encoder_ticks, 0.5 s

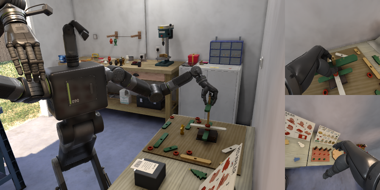R joints 123 45 -66 86 -95 111 -141, 439 -261 603, 0 0 -100, 100 0 0, 96, tips 15 -12 123, 21 106 124, 4 106 125, -13 107 122, -28 104 102. L joints 3 55 53 74 67 -88 0, 346 673 235, 26 -43 -87, -86 -51 0, 13, tips 15 -26 124, 15 -63 125, 6 -45 62, -10 -43 56, -22 -42 51. Torso joints 356. Base. Camera 1117 -381 739, -77 55 -33, 60 80 -4
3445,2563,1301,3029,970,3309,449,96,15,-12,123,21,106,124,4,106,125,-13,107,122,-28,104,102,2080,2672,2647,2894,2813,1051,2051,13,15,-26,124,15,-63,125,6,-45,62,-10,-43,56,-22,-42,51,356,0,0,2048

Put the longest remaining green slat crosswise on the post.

3445,2563,1301,3029,970,3309,448,96,15,-12,123,21,106,124,4,106,125,-13,107,122,-28,104,102,2064,2579,2627,2822,2789,1157,1929,0,16,-43,119,18,-46,119,6,-44,63,-10,-43,56,-22,-42,51,356,0,0,2048
